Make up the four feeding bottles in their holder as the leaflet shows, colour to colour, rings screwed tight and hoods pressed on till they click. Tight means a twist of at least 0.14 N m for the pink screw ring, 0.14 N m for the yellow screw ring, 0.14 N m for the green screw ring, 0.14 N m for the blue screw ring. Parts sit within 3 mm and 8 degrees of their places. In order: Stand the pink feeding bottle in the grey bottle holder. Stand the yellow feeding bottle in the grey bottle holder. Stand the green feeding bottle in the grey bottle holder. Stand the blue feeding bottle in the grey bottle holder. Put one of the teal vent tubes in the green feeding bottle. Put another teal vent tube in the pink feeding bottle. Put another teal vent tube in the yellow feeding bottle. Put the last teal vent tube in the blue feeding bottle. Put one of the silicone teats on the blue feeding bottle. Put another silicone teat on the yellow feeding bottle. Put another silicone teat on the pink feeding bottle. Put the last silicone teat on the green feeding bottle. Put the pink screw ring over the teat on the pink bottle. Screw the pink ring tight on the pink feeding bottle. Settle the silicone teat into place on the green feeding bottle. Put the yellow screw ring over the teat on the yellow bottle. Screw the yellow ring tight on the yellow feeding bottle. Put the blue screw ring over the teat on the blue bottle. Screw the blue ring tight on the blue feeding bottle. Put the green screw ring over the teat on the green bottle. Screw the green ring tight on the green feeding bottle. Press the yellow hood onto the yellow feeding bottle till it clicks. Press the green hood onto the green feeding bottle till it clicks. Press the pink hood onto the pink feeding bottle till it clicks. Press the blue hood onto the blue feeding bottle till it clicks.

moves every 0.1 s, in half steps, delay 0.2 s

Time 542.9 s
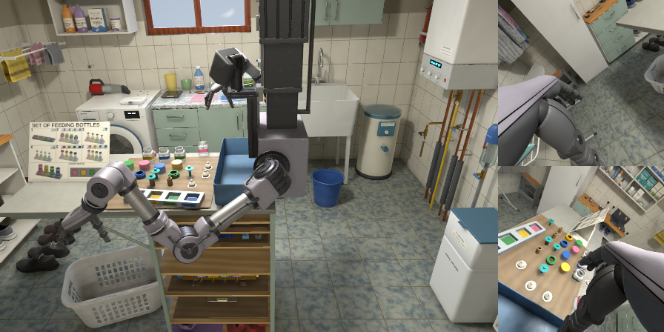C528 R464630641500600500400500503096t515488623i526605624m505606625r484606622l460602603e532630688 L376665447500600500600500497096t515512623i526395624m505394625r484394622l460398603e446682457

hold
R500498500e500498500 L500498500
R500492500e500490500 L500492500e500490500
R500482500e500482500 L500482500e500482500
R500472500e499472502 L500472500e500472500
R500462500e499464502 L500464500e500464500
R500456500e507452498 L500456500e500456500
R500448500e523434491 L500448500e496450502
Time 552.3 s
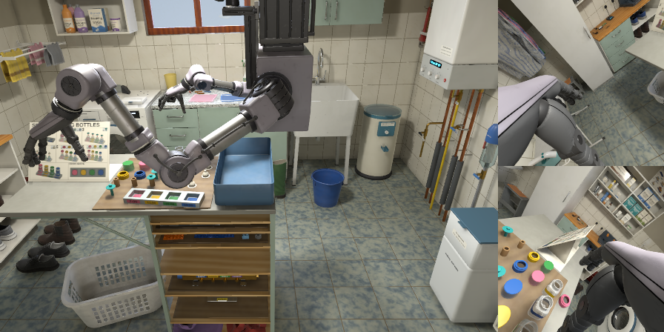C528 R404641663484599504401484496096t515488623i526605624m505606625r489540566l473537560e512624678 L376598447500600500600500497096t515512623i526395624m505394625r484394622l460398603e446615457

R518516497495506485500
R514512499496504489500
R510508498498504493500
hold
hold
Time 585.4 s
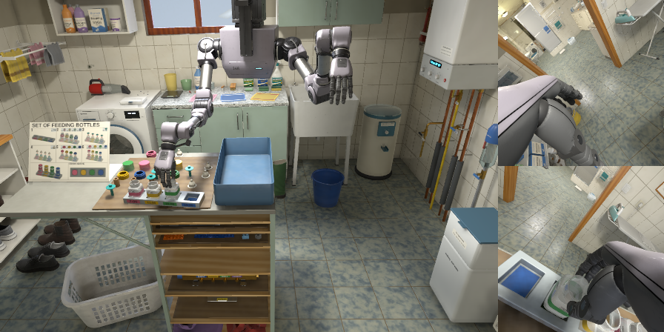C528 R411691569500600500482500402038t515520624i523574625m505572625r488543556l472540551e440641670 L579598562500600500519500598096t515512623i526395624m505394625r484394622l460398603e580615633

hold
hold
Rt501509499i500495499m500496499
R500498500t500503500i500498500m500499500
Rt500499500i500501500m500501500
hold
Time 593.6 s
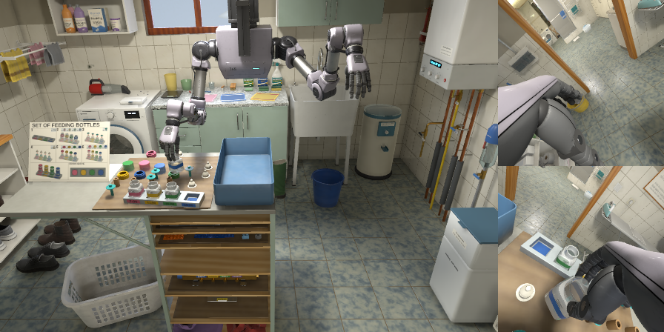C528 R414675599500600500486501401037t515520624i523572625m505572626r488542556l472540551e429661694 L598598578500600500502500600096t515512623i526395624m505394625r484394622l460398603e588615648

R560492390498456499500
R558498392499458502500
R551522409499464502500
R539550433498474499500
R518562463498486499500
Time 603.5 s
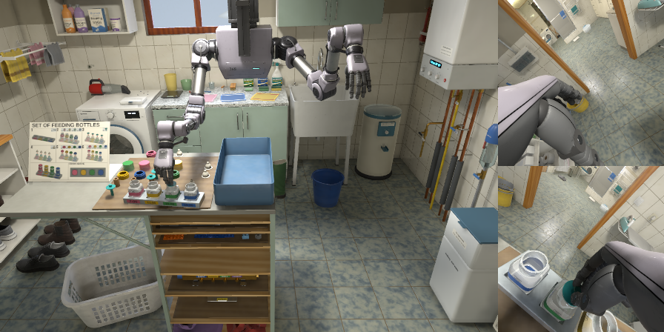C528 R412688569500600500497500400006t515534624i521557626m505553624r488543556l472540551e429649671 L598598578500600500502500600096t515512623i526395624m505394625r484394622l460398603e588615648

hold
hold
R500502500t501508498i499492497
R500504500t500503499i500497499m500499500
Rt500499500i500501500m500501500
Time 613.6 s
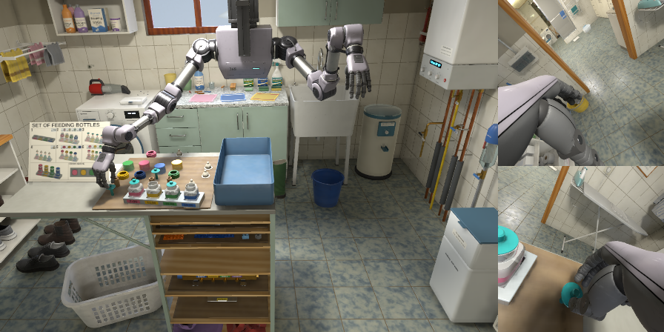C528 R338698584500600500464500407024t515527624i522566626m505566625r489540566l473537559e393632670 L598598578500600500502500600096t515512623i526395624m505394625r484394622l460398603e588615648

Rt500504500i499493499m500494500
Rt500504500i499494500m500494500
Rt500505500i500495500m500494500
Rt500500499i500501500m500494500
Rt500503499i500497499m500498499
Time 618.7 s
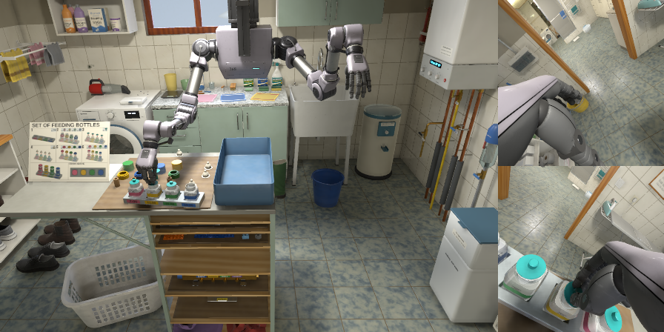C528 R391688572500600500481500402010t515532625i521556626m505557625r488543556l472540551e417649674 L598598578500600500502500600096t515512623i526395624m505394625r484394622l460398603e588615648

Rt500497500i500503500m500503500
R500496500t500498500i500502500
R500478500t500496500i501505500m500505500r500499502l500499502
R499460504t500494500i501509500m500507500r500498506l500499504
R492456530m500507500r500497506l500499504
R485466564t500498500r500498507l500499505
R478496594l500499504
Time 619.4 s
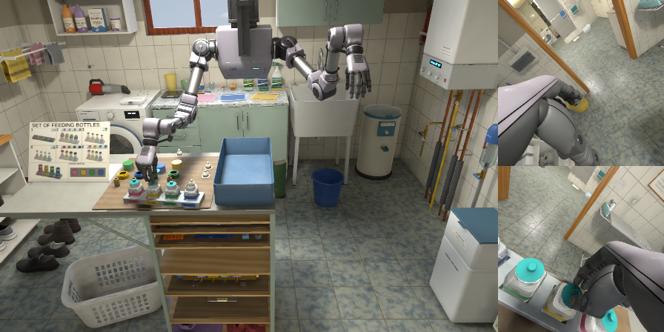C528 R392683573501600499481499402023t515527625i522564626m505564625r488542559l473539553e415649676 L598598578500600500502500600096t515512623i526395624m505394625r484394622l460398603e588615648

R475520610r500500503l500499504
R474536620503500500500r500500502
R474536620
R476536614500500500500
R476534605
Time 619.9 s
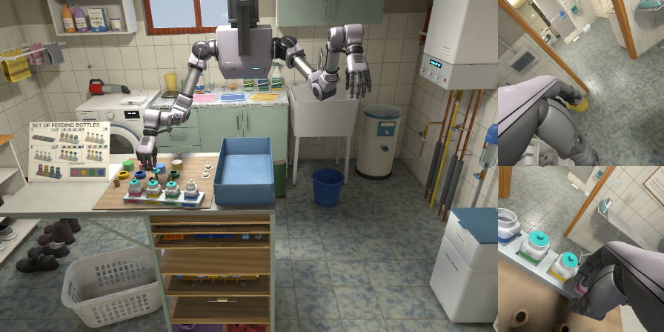C528 R385685602500600500480500402027t515526625i522567626m505568625r489540566l473538559e400654705 L598598578500600500502500600096t515512623i526395624m505394625r484394622l460398603e588615648

R482536579
R491532545
R499522517
hold
hold
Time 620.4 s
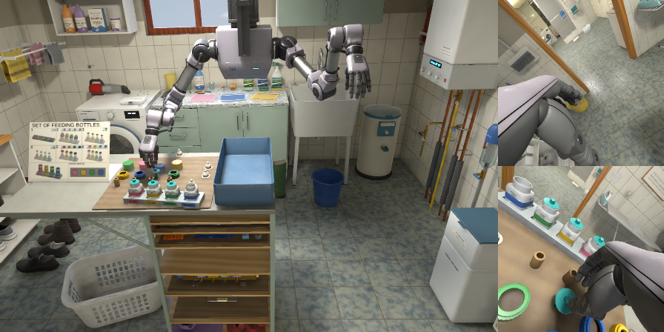C528 R381693619500600500480500402027t515526625i522567626m505568625r489540566l473538559e390649725 L598598578500600500502500600096t515512623i526395624m505394625r484394622l460398603e588615648

hold
R500510500
R500518500
R500522500501500498500
R500520500t500503500i500497500m500498500
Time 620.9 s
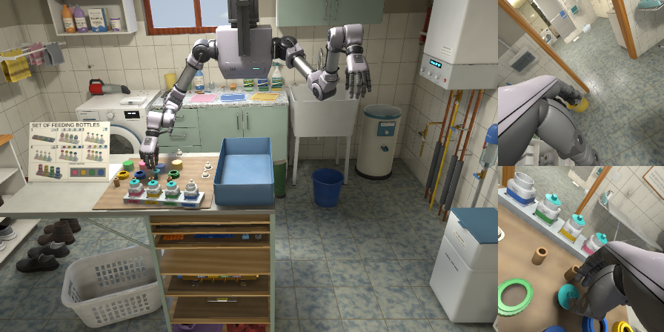C528 R381696619500600500480500402027t515526625i522567626m505568625r489540566l473538559e391650725 L598598578500600500502500600096t515512623i526395624m505394625r484394622l460398603e588615648

R500514500t500506500i499493500m500495500
R500508500t500506500m500495500
Rt500506500i499493500m500494500
Rt500505500i499493500m500494500
Rt500505500i499493500m500494500
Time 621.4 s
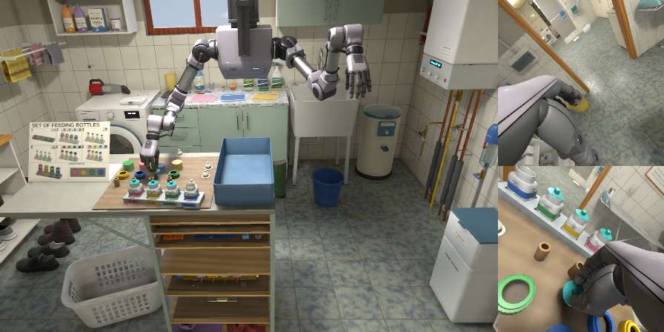C528 R381699619500600500480500402014t515532625i522560626m505562626r489540566l473538559e393651724 L598598578500600500502500600096t515512623i526395624m505394625r484394622l460398603e588615648

Rt500501500i500497499m500494500
Rm500494500
Rt501501499m500496500
Rt501509498i499494499m500499499
Rt501514496i499492498m500498497r500500497l500500498
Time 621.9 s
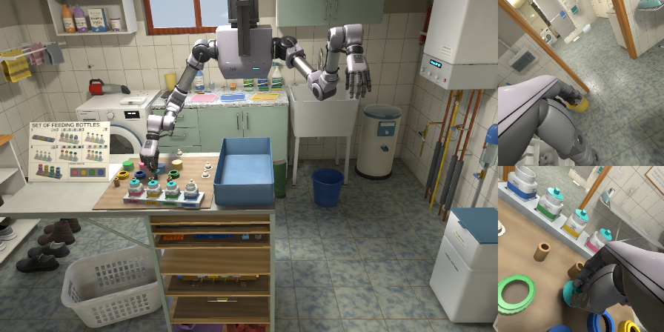C528 R381698619500600500480500402009t514532625i521556626m505554626r489540566l473538559e393651725 L598598578500600500502500600096t515512623i526395624m505394625r484394622l460398603e588615648

R500498500
R503478497m500496498r500500497l500500497
R509456489500496500500t502511497r500500497
R530440468500488500500l500500498
R555438442500478500500r500500497l500500498
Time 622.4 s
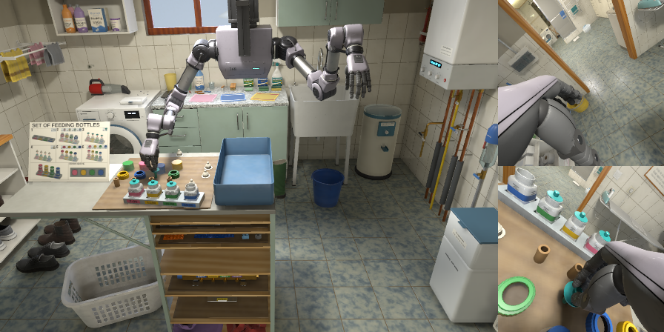C528 R382694619500600500481500402006t514534625i521556626m505556625r489540562l473538556e391650724 L598598578500600500502500600096t515512623i526395624m505394625r484394622l460398603e588615648

R575448422500472500500r500500497l500500498
R584460411500468500500t503512497l500501498
R589466408500466500500m500495498r500501497l500501498
R589466408500466500500i499492497l500501498
R586466408500466500500l500501498
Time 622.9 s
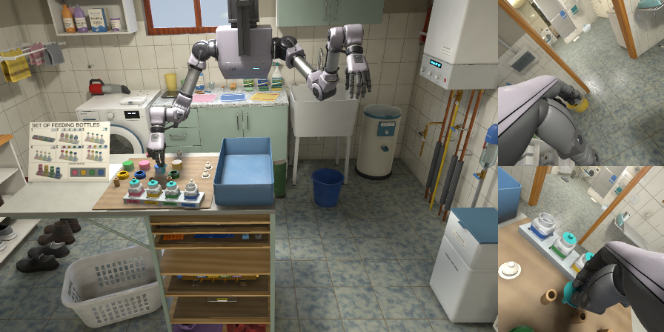C528 R401681599500600500507500400006t514534625i521556626m505555625r488540558l473539553e408657700 L598598578500600500502500600096t515512623i526395624m505394625r484394622l460398603e588615648

R588466407500466500500t502513496r500501499
R591466406500466500500r500502499l500501499
R589468408500466500500t502514495i499491497m500495497
R580482416500468500500
R563500433500474500500
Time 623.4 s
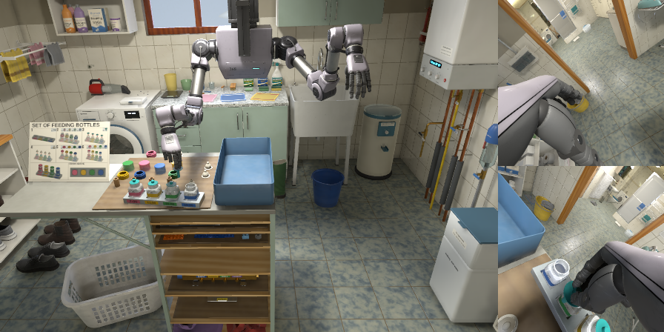C528 R424673575500600501537501407006t514534625i521556626m505555625r488543556l472540551e429649671 L598598578500600500502500600096t515512623i526395624m505394625r484394622l460398603e588615648

R538530462
R515554486497496500500
R500562503
R497550503
R497528500
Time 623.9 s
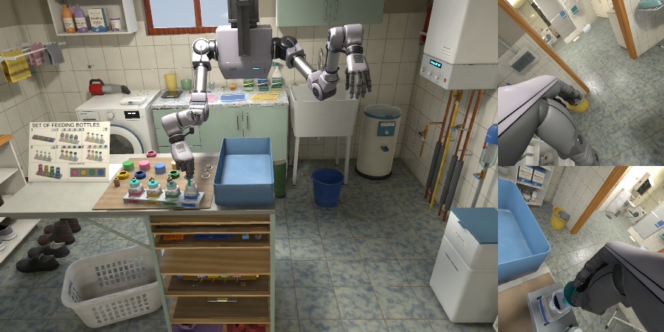C528 R433681566500600500548501412006t514535624i521556626m505555625r488543556l472540551e435644663 L598598578500600500502500600096t515512623i526395624m505394625r484394622l460398603e588615648

hold
hold
R500500500
R500502500
R502508501
R503512503
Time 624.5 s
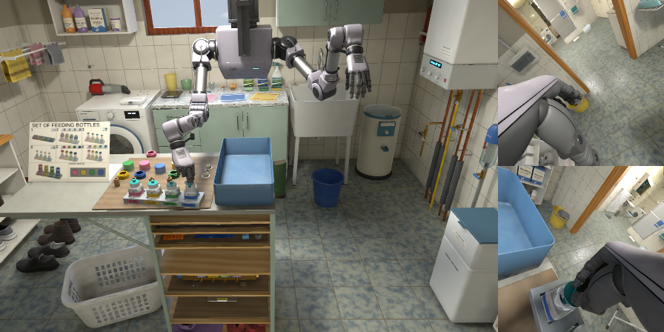C528 R433685565500600500548500412006t514535624i521556626m505555625r488543556l472540551e435645664 L598598578500600500502500600096t515512623i526395624m505394625r484394622l460398603e588615648

R502516504
R502516501
R500512500
hold
hold
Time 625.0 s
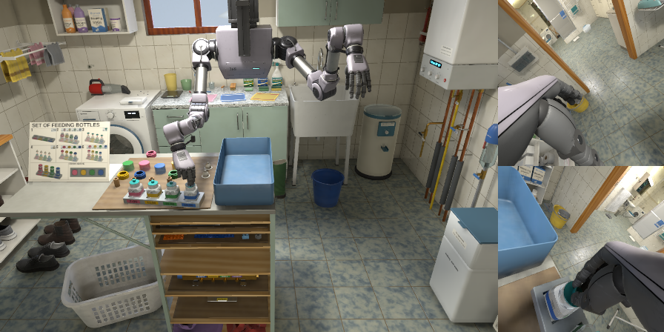C528 R433688566500600500548500412006t514534624i521556626m505555625r488543556l472540551e435645664 L598598578500600500502500600096t515512623i526395624m505394625r484394622l460398603e588615648

R502502501t502511497i499493497m500496498
R502504501t501504499i500498499m500499499
Rt500499500i500501500m500501500
hold
Ri500501500m500501500
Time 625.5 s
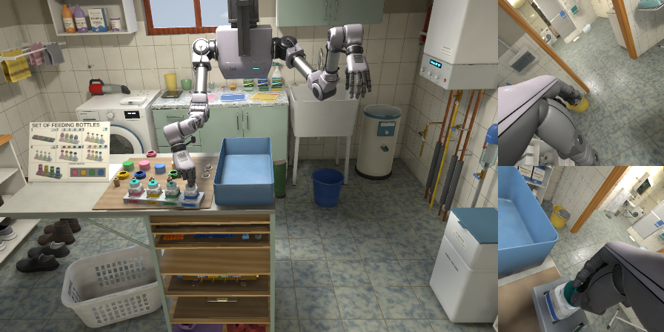C528 R433688566500600500548500412010t514532625i521557626m505557625r488543556l472540551e435645665 L598598578500600500502500600096t515512623i526395624m505394625r484394622l460398603e588615648

Rt500499500i500502500m500501500
Rt500497500i500504500m500503500
R500498500t501498500i500503500
R499480502t501495500i501507500m500505500r500499502l500499502
R499460504t501493500i501511500m500507500r500499505l500499504
R502456528500496500500t501492500i501511500m500509500r500499505l501498505
R509468560501494498500t500491500i501510500m500511500r500499505l500499505
R514498588501492498500t500491500i501508500m500511500r500499505l500499504
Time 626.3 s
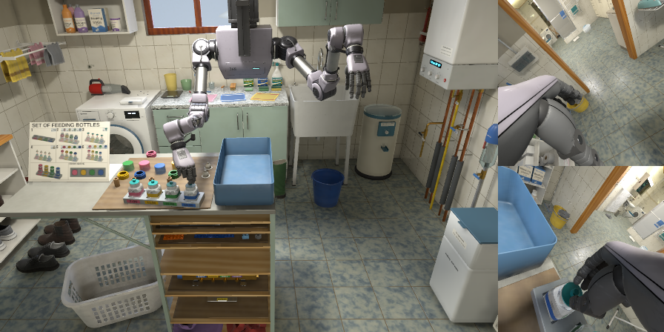C528 R433683567500600500548500412024t515526625i522566626m505564625r488542559l473539554e435647666 L598598578500600500502500600096t515512623i526395624m505394625r484394622l460398603e588615648

R515524605500490500500t500494500r500499504l500500503
R518542615501490498500t500498500r500499503
R518542615501490498500l500500501
R516540614501488498500
R516542616503488500500
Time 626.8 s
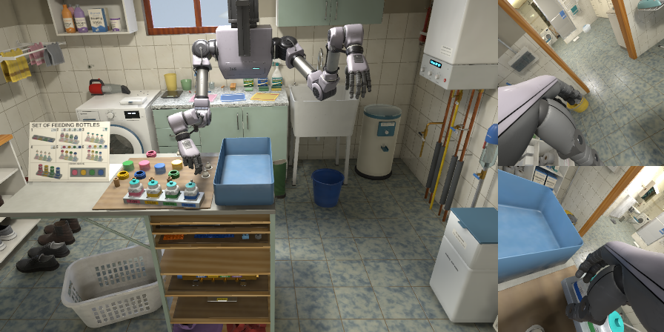C528 R437686592500600500554500416045t515517625i523576626m505576625r489540565l473538559e436660690 L598598578500600500502500600096t515512623i526395624m505394625r484394622l460398603e588615648

R516540611503490500500
R516538598501492498500
R511538573501492498500
R506536542
R503522515
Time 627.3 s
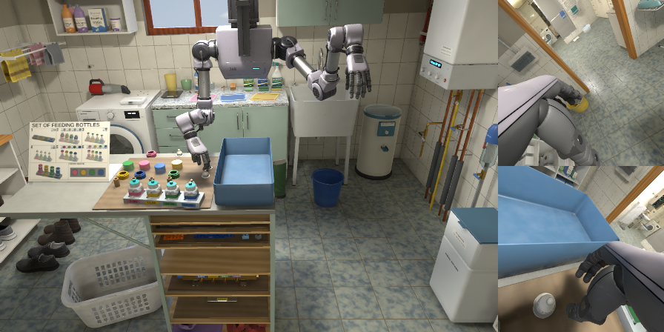C528 R441697621500600500562500422044t515517625i523576626m505576625r489540566l473538559e437665716 L598598578500600500502500600096t515512623i526395624m505394625r484394622l460398603e588615648

hold
hold
hold
R498510499
R498522499
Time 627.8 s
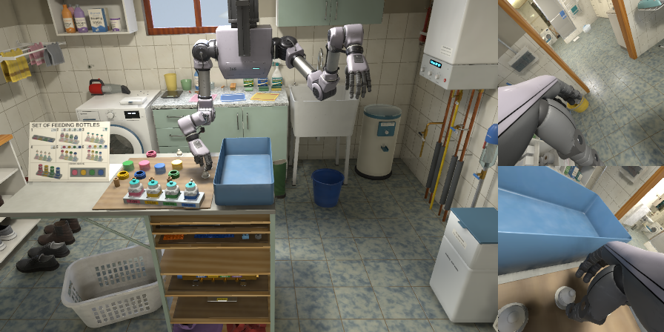C528 R442700623501600500563500422044t515517625i523576626m505576625r489540566l473538559e438665718 L598598578500600500502500600096t515512623i526395624m505394625r484394622l460398603e588615648

R498532499499500502500
R501536498
R501534498
R500528500t500503500i500497500m500498500
R498516499t500506500i499493500m500495500
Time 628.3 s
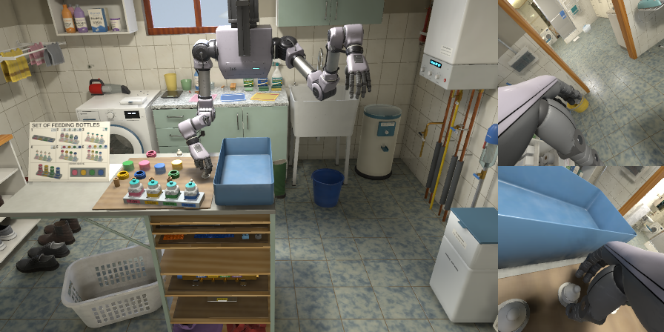C528 R442707623500600500563500422044t515517625i523576626m505576625r489540566l473538559e438665719 L598598578500600500502500600096t515512623i526395624m505394625r484394622l460398603e588615648

R500508500t500509500i499491500m500492500
Rt500511500i499492500m500490500
Rt500505500i499493500m500490500
Rt500499499i500498499m500495500
Rt501503499i500496499m500500499
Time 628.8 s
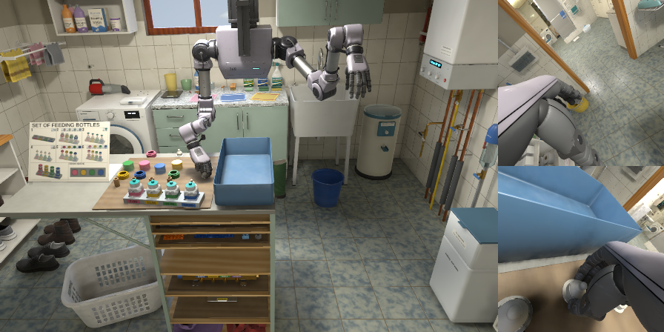C528 R441710623500600500563500422027t514526625i522568626m505567625r489540566l473538559e438665719 L598598578500600500502500600096t515512623i526395624m505394625r484394622l460398603e588615648

Rt501510498i500495499m500500499r500500499l500500499
Rt501514497i499494499m500498499r500500497l500500497
R500498497t501514497i499492498m500495499
R499484492m500495498r500500497
R497468479m500495498r500500497l500500498
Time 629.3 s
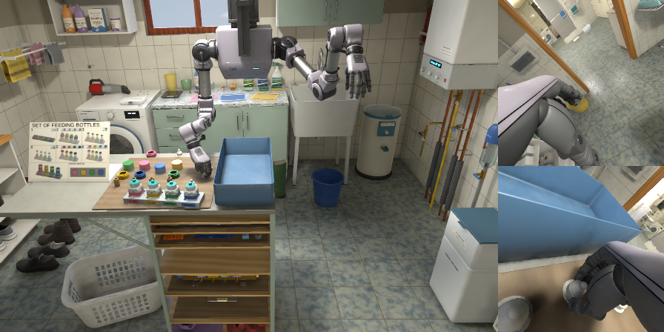C528 R441710623500600500563500422024t514527624i522567626m505565625r489540564l473538558e438665719 L598598578500600500502500600096t515512623i526395624m505394625r484394622l460398603e588615648

R490456450l500500498
R485452419t502511497r500500497l500500498
R484446399l500501498
R483444396r500501497l500501498
R483444396500502500500
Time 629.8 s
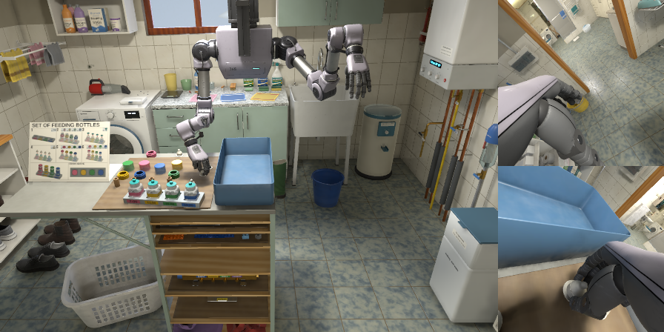C528 R439700610500600500563500422021t514529624i522566626m505564625r489540559l473538555e435663703 L598598578500600500502500600096t515512623i526395624m505394625r484394622l460398603e588615648

R483444396r500501498l500501498
R483444396
R482446398
R482450401t501509498r500502499l500501499
R486460409
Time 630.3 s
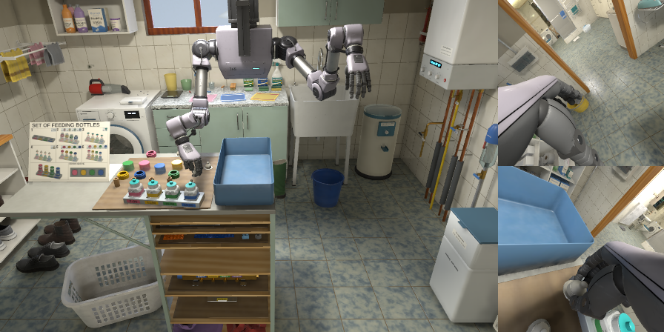C528 R435686583500600500562500422020t515530624i522565626m505564624r488541557l472539552e432652674 L598598578500600500502500600096t515512623i526395624m505394625r484394622l460398603e588615648

R489490436
R495520466
R498526490
hold
R500502500
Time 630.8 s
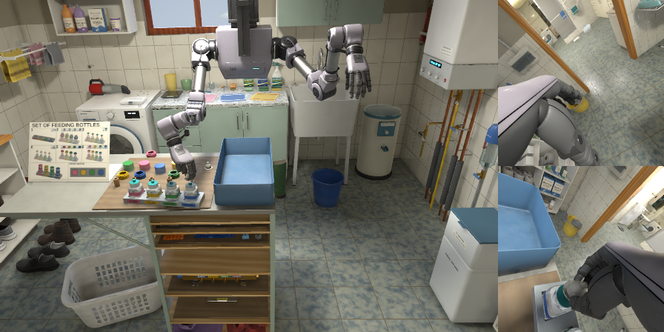C528 R432683566500600501562500422020t514529624i522565626m505563624r488543556l472540551e432642661 L598598578500600500502500600096t515512623i526395624m505394625r484394622l460398603e588615648

hold
hold
hold
R502510501
R502518501
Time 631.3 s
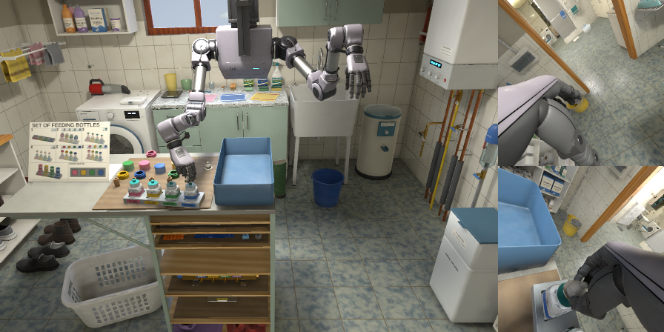C528 R432683566500600500562500422020t514529624i522565626m505563624r488543556l472540551e432642661 L598598578500600500502500600096t515512623i526395624m505394625r484394622l460398603e588615648

R502524501
R501520498
R500514500
hold
hold
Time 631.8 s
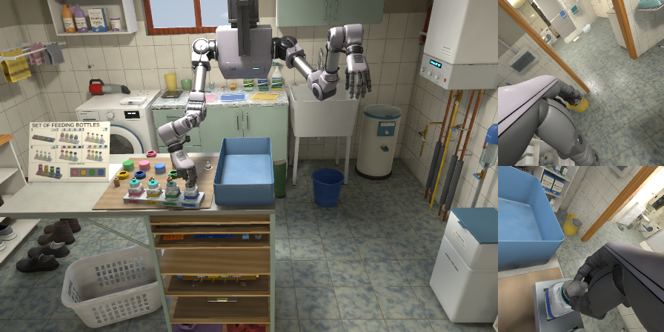C528 R433688566500600500562500422020t514529624i522565626m505563624r488543556l472540551e432642661 L598598578500600500502500600096t515512623i526395624m505394625r484394622l460398603e588615648

R500500500
Rt501507499i500495499
Rt500502500i500498500m500499500
R500502500t500501500i500501500m500501500
Rt500501500
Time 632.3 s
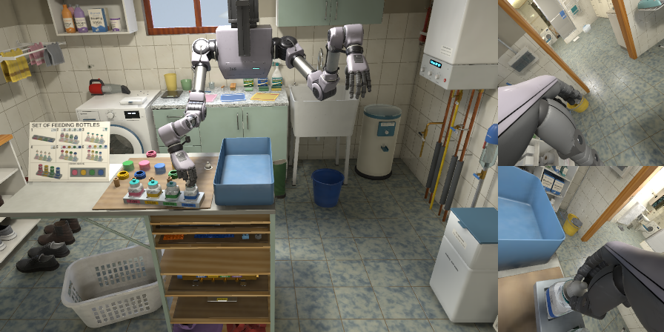C528 R432688566500600500562500422022t514528625i522565626m505564625r488543556l472540551e432642662 L598598578500600500502500600096t515512623i526395624m505394625r484394622l460398603e588615648

Rt500501499
Rt500500499i500500499m500501499
Rt501498499i500502500m500503500
Rt501495499i501507499m500507500r500499503l500499502
R500496500t501498500i500504500m500504501r500498504l500499504
R500476500t500496501i500504500m500505501r500498506l500499504
R500452503t500495500i500504500m500506500r500498506l500499504
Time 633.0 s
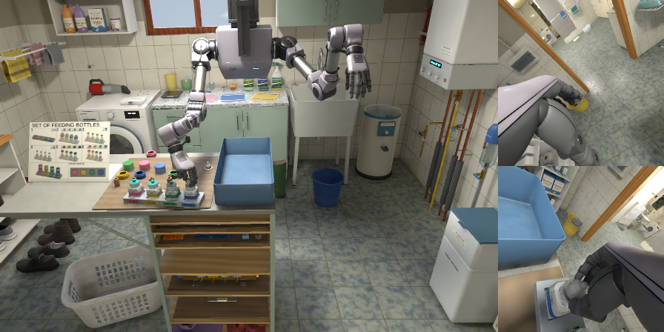C528 R432688566500600500562500422033t515523624i523571625m505570625r488543557l472540552e432642662 L598598578500600500502500600096t515512623i526395624m505394625r484394622l460398603e588615648

R498428514t500495500m500505500r500499505l500499504
R494424535r500499504l500499504
R490470567r500500502
R486528596503498500500
R486564612
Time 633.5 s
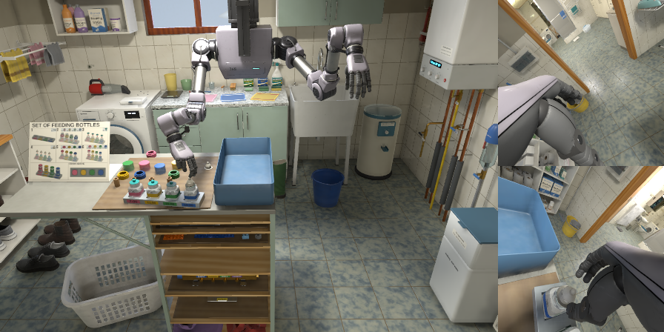C528 R432673570500600499562499422044t515518624i523576625m505576625r489540565l473538559e430646667 L598598578500600500502500600096t515512623i526395624m505394625r484394622l460398603e588615648

R483570609
R486576590
R491578569
R495570540
R497558519
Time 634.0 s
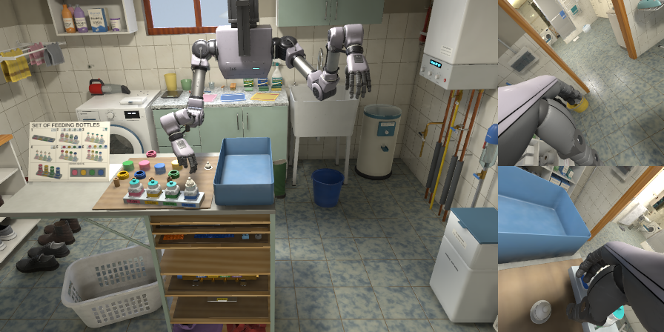C528 R428690596500600500563500422044t515517624i523576625m505576625r489540566l473538559e424659692 L598598578500600500502500600096t515512623i526395624m505394625r484394622l460398603e588615648

R499532504
hold
hold
hold
hold
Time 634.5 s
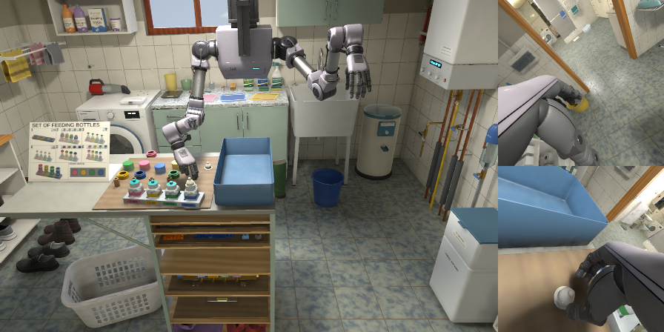C528 R427700600500600500563500422044t515517624i523576625m505576625r489540566l473538559e424660696 L598598578500600500502500600096t515512623i526395624m505394625r484394622l460398603e588615648

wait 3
R500510500
R500522500
R502532501
R502536501
R500534500497500500500
R501526498t500502500i500499500m500499500
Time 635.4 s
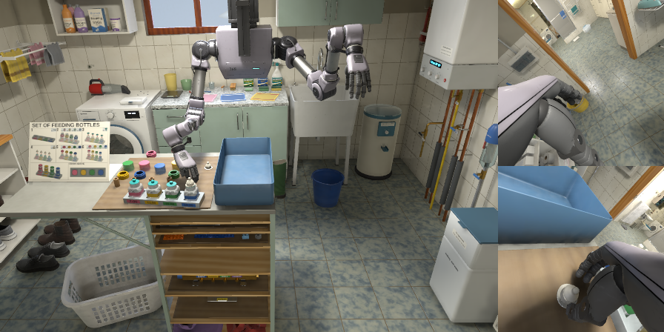C528 R428706600500600501563501422044t515517624i523576625m505576625r489540566l473538559e425660696 L598598578500600500502500600096t515512623i526395624m505394625r484394622l460398603e588615648

R500518500t500505500i500495500m500495500
R501508498500500500500t500509500i499492500m500492500
Rt500510500i499490500m500490500
Rt500510500i499490500m500490500
Rt501501500i500499500m500499500
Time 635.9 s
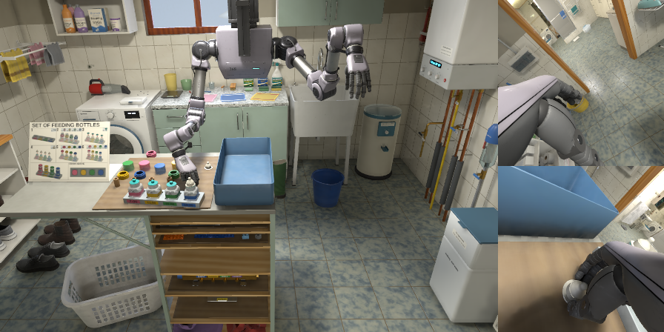C528 R428710600500600500563500422029t515525624i522569625m505568625r489540566l473538559e426661696 L598598578500600500502500600096t515512623i526395624m505394625r484394622l460398603e588615648

Rt501505498i500498499m500500499r500500498l500500498
Rt502510497i500497498m500499498r500500497
Rt501509498l500500497
R499496502t501509498i499493498m500495498r500500497
R497480500m500495499r500500497l500500498
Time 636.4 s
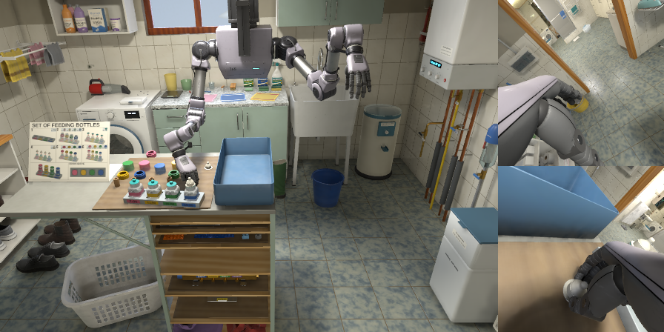C528 R428710600500600500563500422024t515528624i522568625m505566624r489540563l473538557e426661696 L598598578500600500502500600096t515512623i526395624m505394625r484394622l460398603e588615648

R491458495t500508498l500500498
R470434477r500500497l500500498
R447422460
R426426445t501509498i500494499r500501497l500501498
R416438439
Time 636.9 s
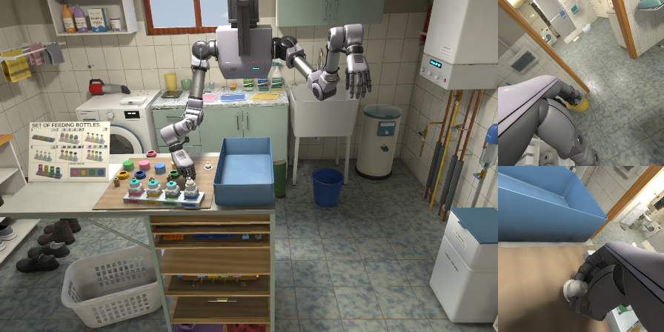C528 R422697596500600499563500422023t514528624i522567625m505565625r489540559l473538554e420658692 L598598578500600500502500600096t515512623i526395624m505394625r484394622l460398603e588615648

R407442434
R405444432m500496499r500501499l500501498
R408448435
R419458441
R441488458
